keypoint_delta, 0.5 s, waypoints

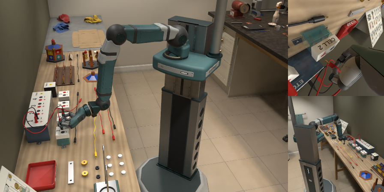R -418 825 1158, -99 7 15, -12 26 -96, 0, tips 18 35 106, 19 56 108, 7 46 62. Base. Camera 947, 1 50 86, 100 -1 0

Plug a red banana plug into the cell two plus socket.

R491479497517568507518565515t500509495i502489492m500500500 B500500500
